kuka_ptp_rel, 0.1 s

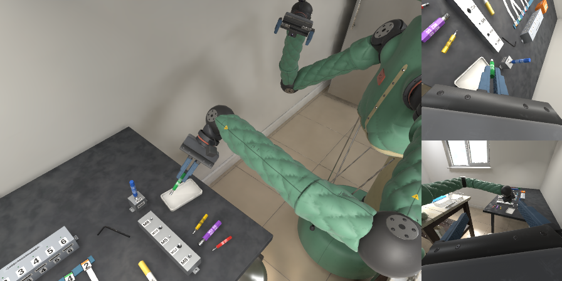R joints 39 25 -9 144 -96 69 -9, 513 -55 365, 23 97 -7, 95 -21 22, 110. L joints 92 61 -94 110 46 -90 -43, 830 453 120, 49 49 -72, 86 -17 47, 9. Torso joints 592. Camera 661 1010 798, 11 -73 -68, -99 -14 -1

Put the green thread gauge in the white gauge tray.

R: PTP_REL {A1 0.09, A2 -0.01, A3 0.00, A4 -0.01, A5 0.01, A6 0.02, A7 0.07}
L: PTP_REL {A1 1.46, A2 -0.61, A3 -2.55, A4 0.05, A5 0.03, A6 0.43, A7 -6.71}
L: GRIP(6.3)
